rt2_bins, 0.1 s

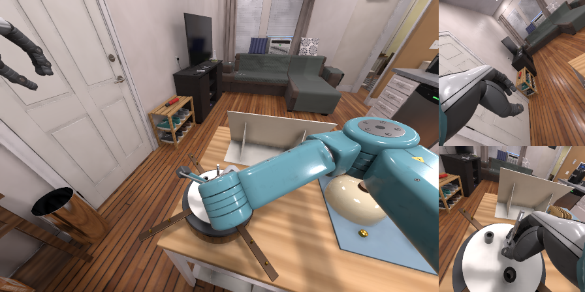R 442 3 169, 27 34 -90, 78 -63 0, 20, tips 15 28 124, 21 64 125, 4 64 126. L 507 387 463, 34 1 -94, -94 -5 -34, 33, tips 15 -23 124, 21 -71 125, 4 -71 125. Base. Head 0 39. Camera 174 0 543, 78 0 -63, 0 -100 0

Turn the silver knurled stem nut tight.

0 128 128 128 128 128 128 242 127 125 129 128 130 128 128 130 128 128 128 128 128 128 128 168 128 128 128 128 128 128 128 128 128 128 128 128 128 128
